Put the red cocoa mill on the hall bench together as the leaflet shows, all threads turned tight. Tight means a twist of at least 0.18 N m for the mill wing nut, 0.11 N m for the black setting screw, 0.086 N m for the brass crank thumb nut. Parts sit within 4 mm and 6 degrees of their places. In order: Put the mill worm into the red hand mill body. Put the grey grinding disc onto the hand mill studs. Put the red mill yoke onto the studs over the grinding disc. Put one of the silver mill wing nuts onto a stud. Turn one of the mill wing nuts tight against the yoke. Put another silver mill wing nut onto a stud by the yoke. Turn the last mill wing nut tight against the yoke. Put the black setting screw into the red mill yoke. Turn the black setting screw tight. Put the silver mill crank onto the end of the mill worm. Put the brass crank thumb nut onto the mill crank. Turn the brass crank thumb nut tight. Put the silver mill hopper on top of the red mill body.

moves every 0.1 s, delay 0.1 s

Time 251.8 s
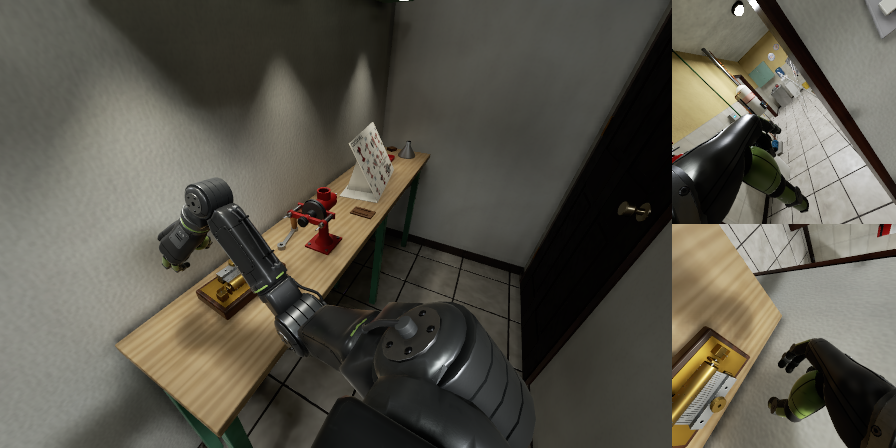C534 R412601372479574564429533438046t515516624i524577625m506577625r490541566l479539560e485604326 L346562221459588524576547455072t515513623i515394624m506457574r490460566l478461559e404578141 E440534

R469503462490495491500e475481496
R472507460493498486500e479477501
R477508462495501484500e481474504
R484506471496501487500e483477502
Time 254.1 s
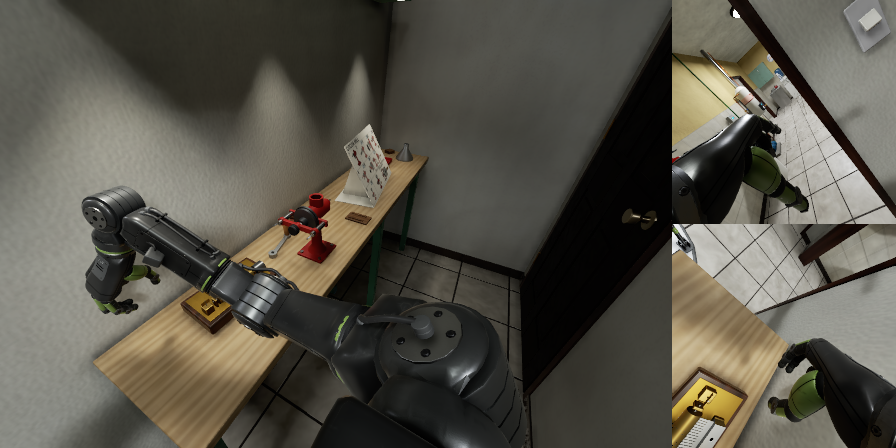C534 R395606349499587549441539429046t515516624i524577625m506577625r490541566l479539560e469588324 L347563222460588524576547455072t515513623i515394624m506457574r490460566l478461559e403578140 E440534

B500453500
B501449500
B501444500
B501440501
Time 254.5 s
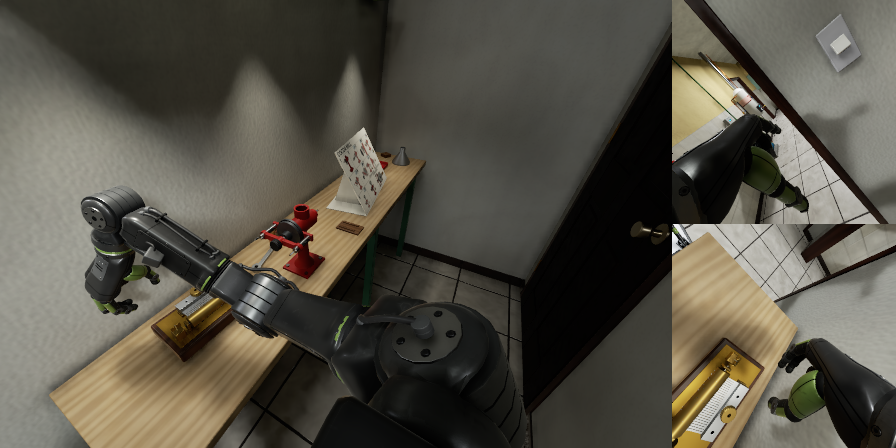C534 R395606349499587549441539429046t515516624i524577625m506577625r490541566l479539560e468589323 L347563222459588524576547455072t515513623i515394624m506457574r490460566l478461559e402578139 E440534

B501437501
B501434500
B501433500
B501431500
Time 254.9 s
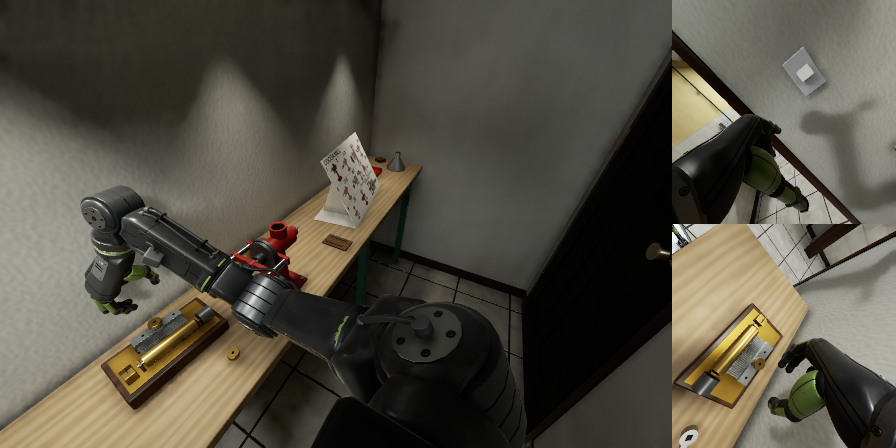C534 R395606349499587549441539429046t515516624i524577625m506577625r490541566l479539560e469588325 L347563222460588524576547455072t515513623i515394624m506457574r490460566l478461559e404578141 E440534

B501430501
B501429501
B501430501
B501431500
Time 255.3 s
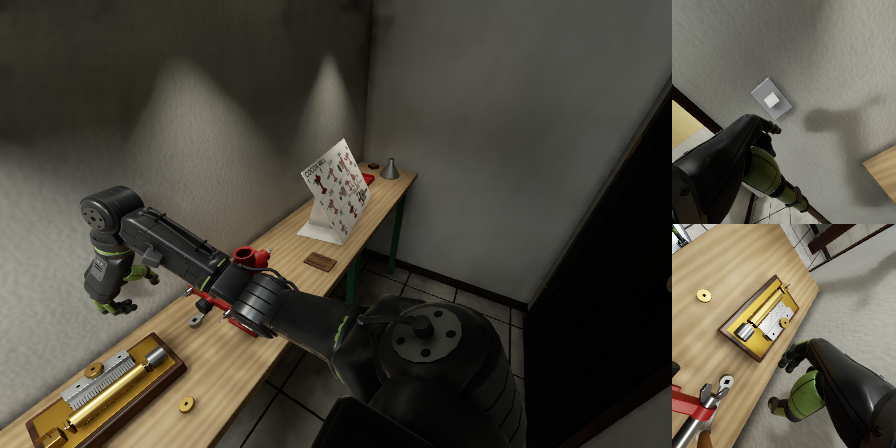C534 R395606348499587549441539429046t515516624i524577625m506577625r490541566l479539560e467588322 L347563221460588524576547455072t515513623i515394624m506457574r490460566l478461559e402578137 E440534

B501433500
B501434500
B501436501
B501439501
